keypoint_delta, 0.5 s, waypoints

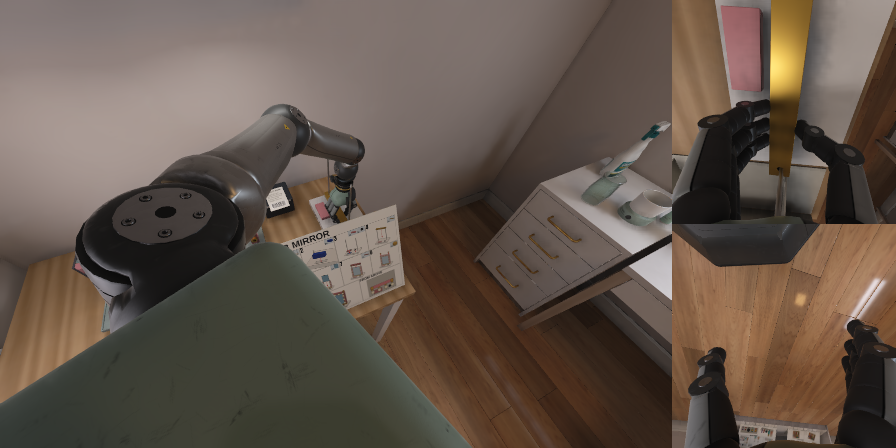R 261 1115 -314, 8 99 -9, 73 1 69, 126, tips 0 -79 143, 23 77 145, 0 78 144, -23 78 145. L 18 775 633, -6 100 -1, 92 6 38, 24, tips 0 20 143, 23 -22 146, 0 -22 146, -23 -21 146. Base. Head 49 53. Camera 1601, 0 80 60, 100 0 0

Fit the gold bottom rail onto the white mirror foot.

R500500500t500499499i500500500m500500500r500500500 L499519497486500495513502506t500473487i500512496m500517494r500516495 B500500500 E500500
